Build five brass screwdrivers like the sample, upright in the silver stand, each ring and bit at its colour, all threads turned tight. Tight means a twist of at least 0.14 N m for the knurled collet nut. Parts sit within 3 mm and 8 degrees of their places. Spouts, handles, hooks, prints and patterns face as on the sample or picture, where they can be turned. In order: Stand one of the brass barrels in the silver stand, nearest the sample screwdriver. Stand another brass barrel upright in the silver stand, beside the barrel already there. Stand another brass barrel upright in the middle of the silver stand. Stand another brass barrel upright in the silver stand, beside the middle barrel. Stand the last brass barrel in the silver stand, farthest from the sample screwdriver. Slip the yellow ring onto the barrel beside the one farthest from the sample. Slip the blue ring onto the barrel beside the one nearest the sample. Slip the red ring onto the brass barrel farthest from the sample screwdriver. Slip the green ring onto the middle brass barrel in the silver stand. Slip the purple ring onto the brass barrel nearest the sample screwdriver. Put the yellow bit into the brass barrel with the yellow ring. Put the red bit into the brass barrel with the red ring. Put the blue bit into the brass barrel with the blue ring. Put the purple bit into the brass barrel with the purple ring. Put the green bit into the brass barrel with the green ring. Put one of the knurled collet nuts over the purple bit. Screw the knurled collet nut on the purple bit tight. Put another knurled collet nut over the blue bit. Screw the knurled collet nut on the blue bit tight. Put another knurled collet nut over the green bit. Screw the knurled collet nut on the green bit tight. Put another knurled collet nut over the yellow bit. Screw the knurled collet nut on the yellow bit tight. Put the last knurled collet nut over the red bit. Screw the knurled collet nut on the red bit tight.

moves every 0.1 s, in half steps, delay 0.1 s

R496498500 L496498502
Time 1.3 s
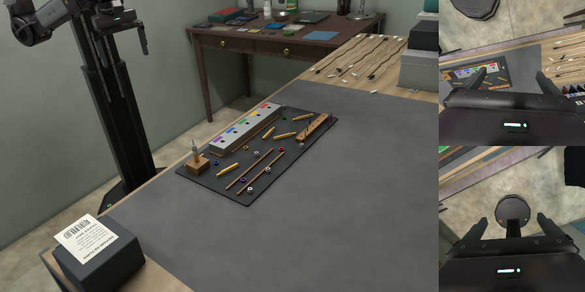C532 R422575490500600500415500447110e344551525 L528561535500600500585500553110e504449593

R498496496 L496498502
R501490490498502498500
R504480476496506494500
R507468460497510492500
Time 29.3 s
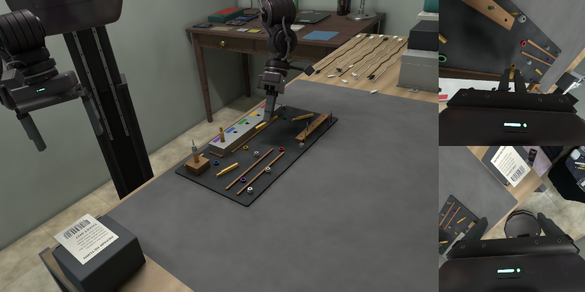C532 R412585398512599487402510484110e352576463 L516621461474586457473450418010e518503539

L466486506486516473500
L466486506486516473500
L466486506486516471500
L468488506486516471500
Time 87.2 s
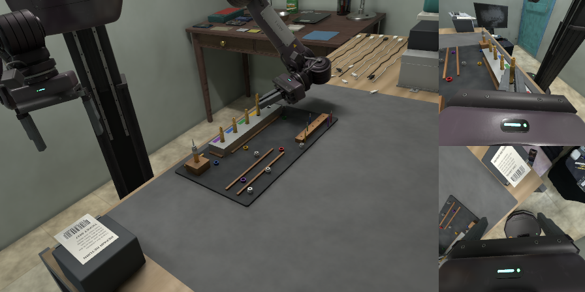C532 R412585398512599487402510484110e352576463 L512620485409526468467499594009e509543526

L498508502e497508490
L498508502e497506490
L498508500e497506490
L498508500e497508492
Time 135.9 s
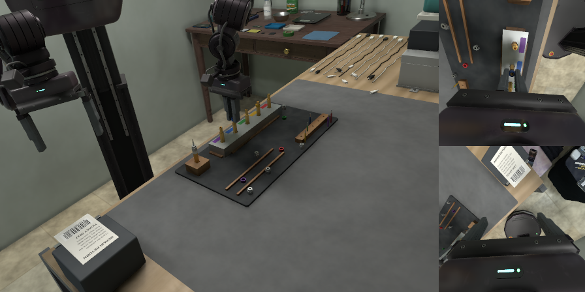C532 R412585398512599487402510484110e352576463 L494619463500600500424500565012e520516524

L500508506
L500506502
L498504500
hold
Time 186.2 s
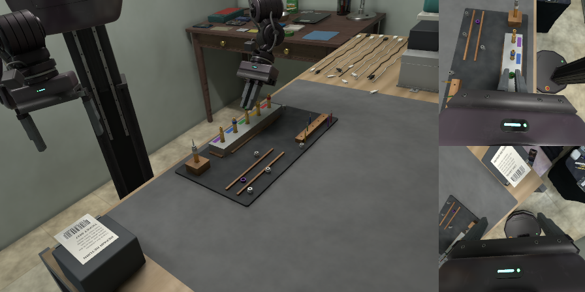C532 R412585398512599487402510484110e352576463 L503616474458577452425500566012e516494541

L494502496511498491500
L492500495515498487500
L492500495515500487500
L492500494513502489500
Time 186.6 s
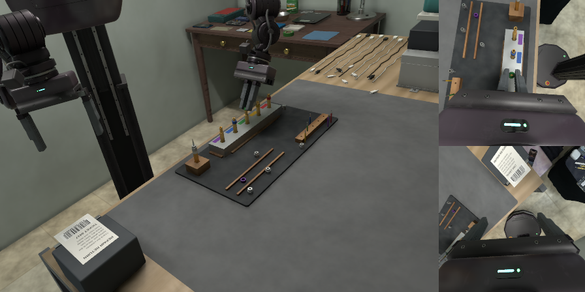C532 R412585398512599487402510484110e352576463 L502617473465584459424500565012e516493542

L490500493513500489500
L489502491517500485500
L489502491519500483500
L489502491521500481500
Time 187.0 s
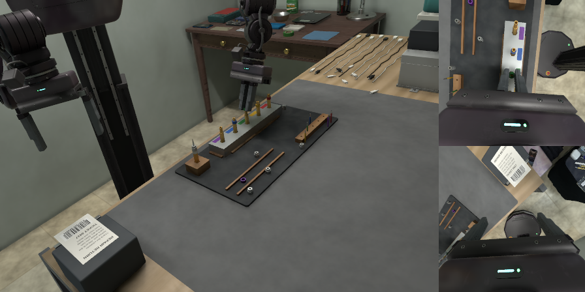C532 R412585399512599487402509484110e352576463 L502617473475593471424500565012e516493541

L489502491523500479500
L489502491525500480500
L491502491523500481500
L492502494519500483500
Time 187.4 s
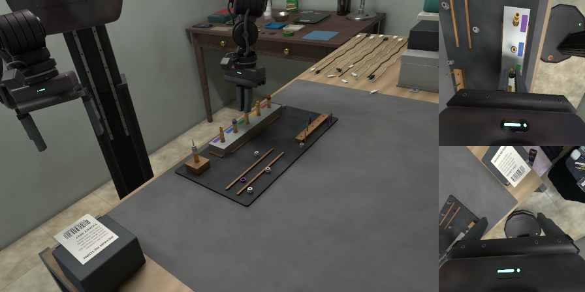C532 R412585398512599487402510484110e352576463 L502618473492599492424500565012e518500537

L494502496513500487500
L496502498504500494500
L500504502
L500506504
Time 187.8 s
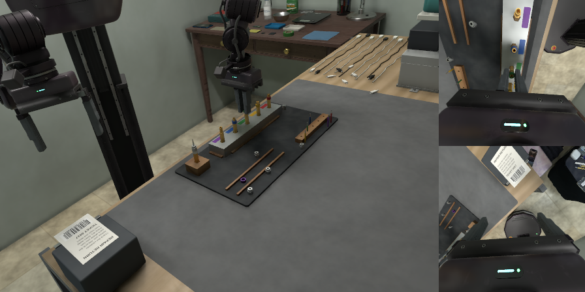C532 R412585398512599487402510484110e352576463 L502618473501600500424500565012e519508532

L502508504
L502508504
L498506504
L496504502
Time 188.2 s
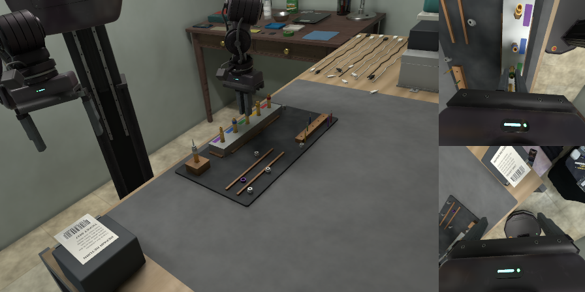C532 R412585398512599487402510484110e352576463 L503620474500600500424500565012e519508532

hold
hold
L498498500500500500510
L498498500500500500509
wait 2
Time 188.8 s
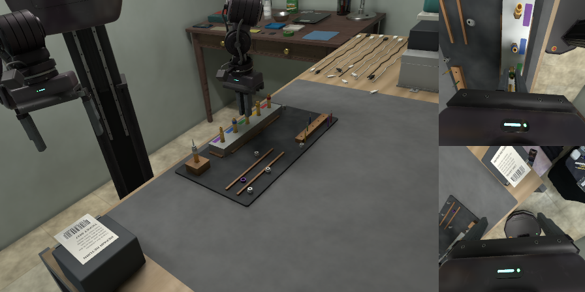C532 R412585398512599487402510484110e352576463 L503621474500600500424500565012e519508532

hold
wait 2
L498492502
L498484502
L498474500500496500500
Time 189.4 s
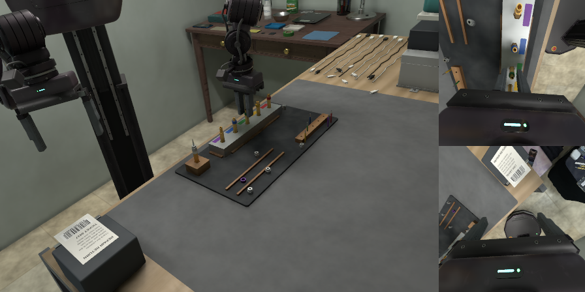C532 R412585398512599487402510484110e352576463 L503620474500600500424500565021e519508532

L498466498500490500500
L496468494500480500500
L495478488500472500500
L497488478500468498500
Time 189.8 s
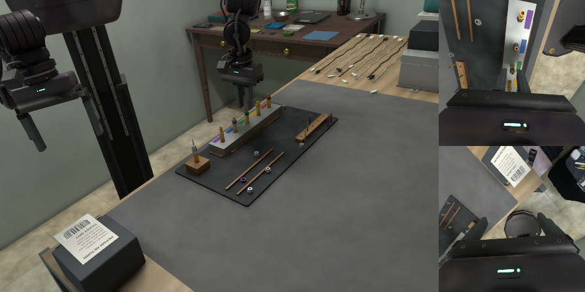C532 R412585398512599487402510484110e352576463 L502614473500600500419500559021e519505533

L496494470500466500504
L494500462500466500500
L493502455500466500500
L491506449500464500500
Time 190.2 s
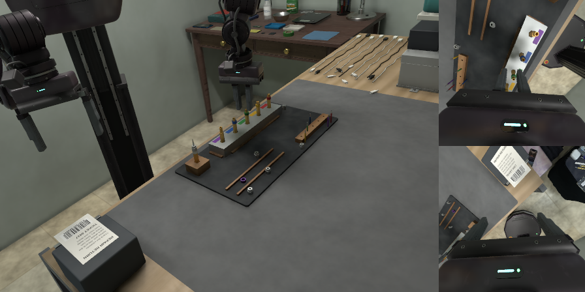C532 R412585398512599487402510484110e352576463 L502613466500600500407500536021e520510530

L492510443500464500500
L492512439500466498500e498544442
L492514437500466498500
L492516435500466500500
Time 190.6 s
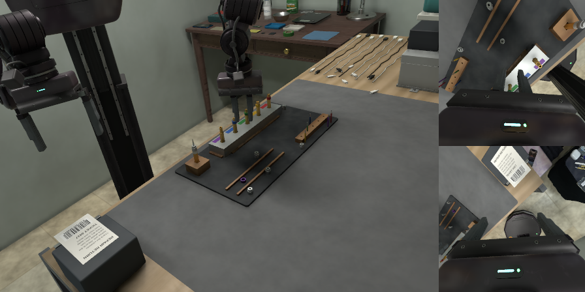C532 R412585398512599487402510484110e352576463 L501615454500600500400500510025e520520519

L492518435500466500500
L492518435498466498500
L492518437498466498500
L492518439500464500500
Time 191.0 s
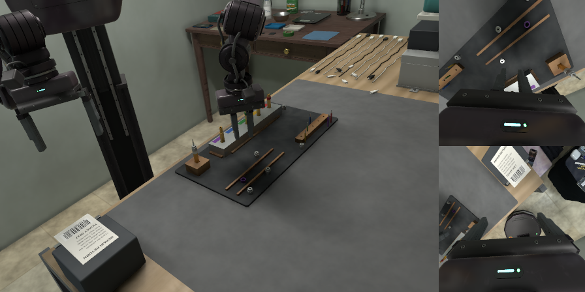C532 R412585398512599487402510484110e352576463 L499620439500600500401500483025e517529506

L492520441500464500500
L493518445500466500500
L493518451498466500500
L493516457498466498500
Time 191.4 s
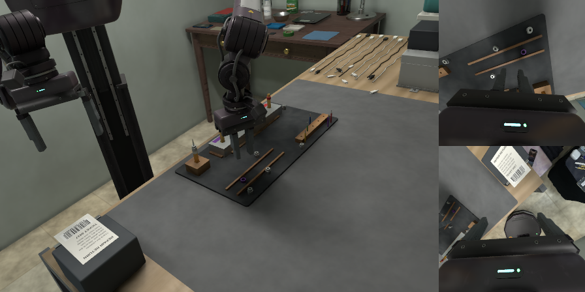C532 R412585398512599487402510484110e352576463 L498624425500600501410500457025e512535494

L494514464500466498500
L496510472500466500500
L495510482498468500500
L497506490498474498500
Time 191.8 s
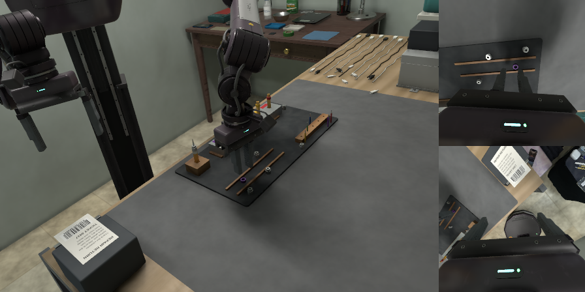C532 R412585398512599487402510484110e352576463 L497628417500600501424500435025e508538487

L498502496500482500500
L498500498500492500500
hold
hold
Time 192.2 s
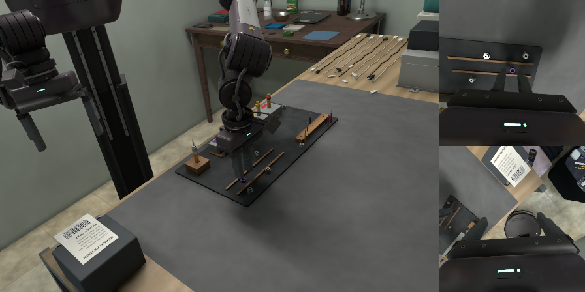C532 R412585398512599487402510484110e352576463 L497629415500600500434500425025e506540485

hold
hold
L498504504
L496512502
L496518502
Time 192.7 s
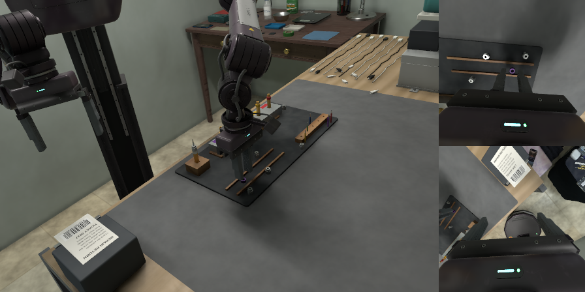C532 R412585398512599487402510484110e352576463 L497630415500600500434500425025e506540485

L496522502
L496518502
L498512500
hold
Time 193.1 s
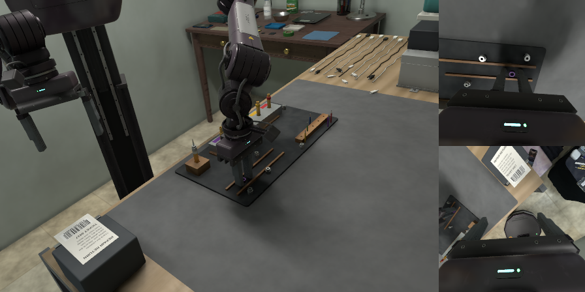C532 R412585398512599487402510484110e352576463 L497635415500600500434500425025e505541485

hold
L496498502500498500475
hold
L498498502
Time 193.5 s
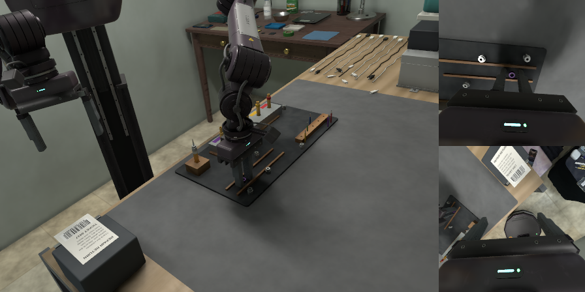C532 R412585398512599487402510484110e352576463 L497636415500600500435500424025e505542485

hold
hold
hold
hold
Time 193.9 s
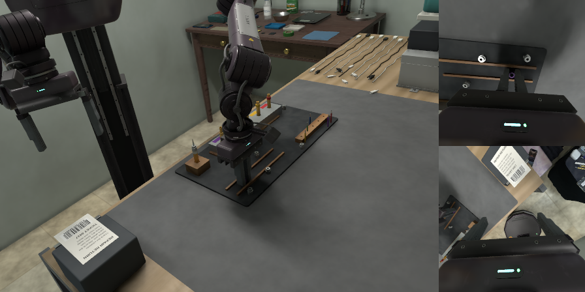C532 R412585398512599487402510484110e352576463 L497636415500600500435500424011e504542484

hold
L498492502498504500500
L498486502498508502500
L496484504496514504500
L494482506492522505500
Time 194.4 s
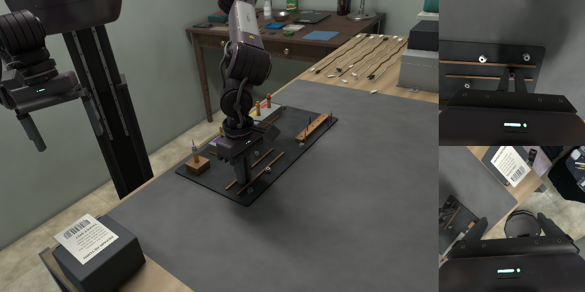C532 R412585398512599487402510484110e352576463 L497634415499600499432498427011e505541485

L493482514488528507500
L493482518488532507500
L490482523486534507500
L488480527486534507500
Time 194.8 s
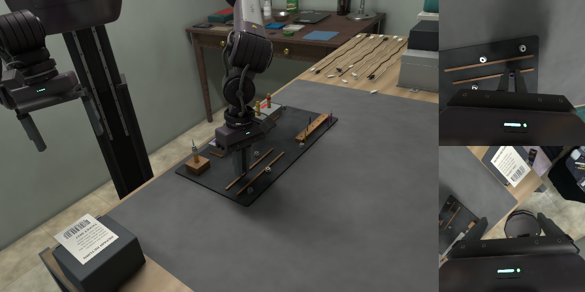C532 R412585398512599487402510484110e352576463 L496630418493599491417489445011e510539493

L490476533486532505500
L490474537486532505500
L489474539484532505500
L487474541484532505500
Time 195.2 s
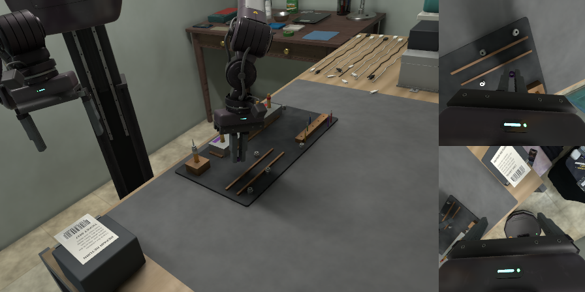C532 R412585398512599487402510484110e352576463 L494625425485597483407481469011e515533505

L487474543484532503500
L489474545482532501500
L487474545482530501500
L487474545482530503500
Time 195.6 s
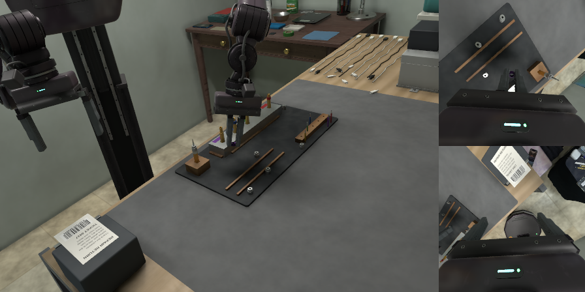C532 R412585398512599487402510484110e352576463 L492620435479594474403477496011e519525518

L489476545480530501500
L489480545480530499500
L487482543480530499500
L487484539478530499500
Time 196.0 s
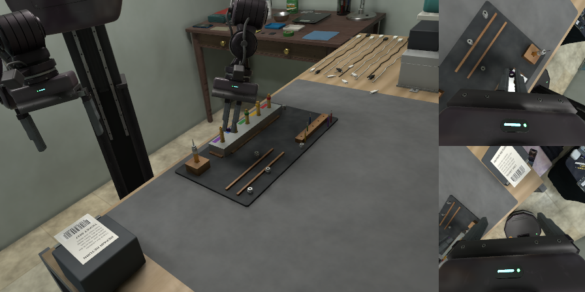C532 R412585398512599487402510484110e352576463 L489615445472590466405478522011e520513529

L490486535478530499500
L490488533478528497500
L492492528476528496500
L492498524476528496500
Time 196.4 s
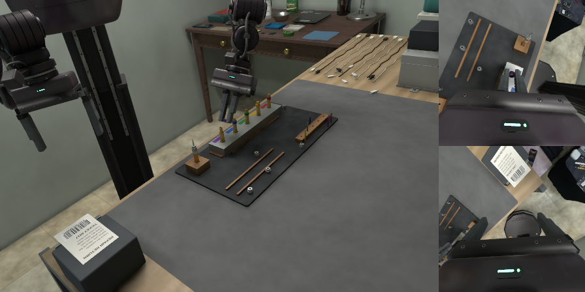C532 R412585398512599487402510484110e352576463 L488613452465584459412486546011e519502535

L493502518478526495500
L493504512478522495500
L496504506484516497500
L498504504490510497500
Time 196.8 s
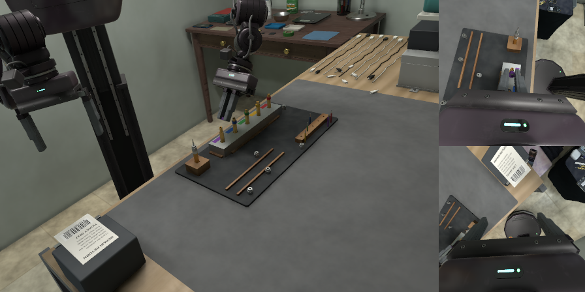C532 R412585398512599487402510484110e352576463 L487613455459578452422498563011e518499537

hold
L496498502498502500500
hold
hold
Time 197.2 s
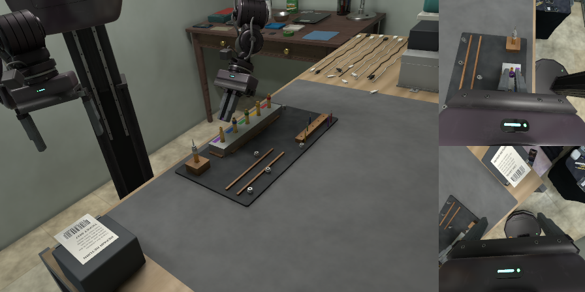C532 R412585398512599487402510484110e352576463 L487614456458576451424500565011e518500537

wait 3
L496500498
L494502496
L492504494
L490504493
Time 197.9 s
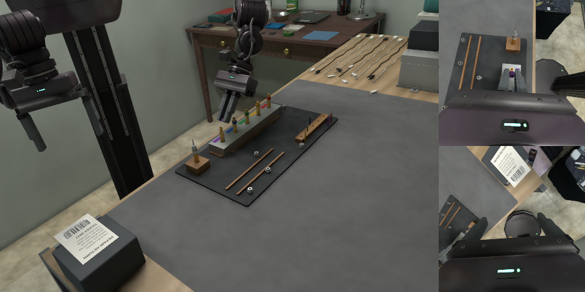C532 R412585398512599487402510484110e352576463 L486614455458576451424500565011e518500536

L492504494
L494504494
L494504496
L494504498
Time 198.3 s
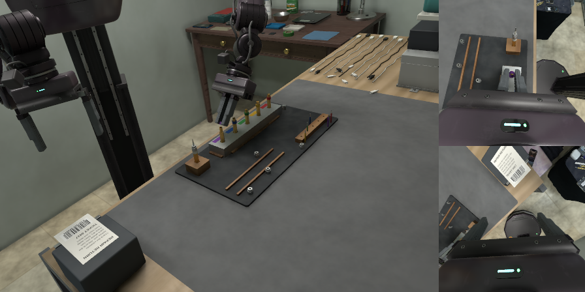C532 R412585398512599487402510484110e352576463 L485616453458576451424500565011e519503536

L496504500
L496504502502500498500
L496504502
L496502498506500496500
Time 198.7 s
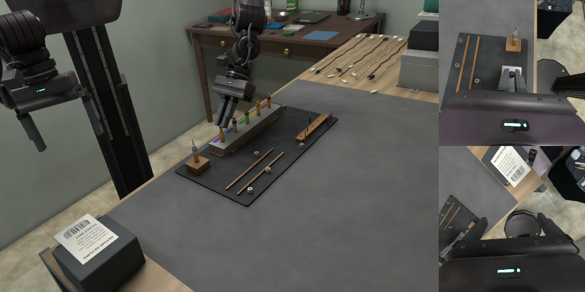C532 R412585398512599487402510484110e352576463 L484617453458577452424500565011e519504535

L494500498511500491500
L492500495513500487500
L492500495515500489500
L492500494513500489500
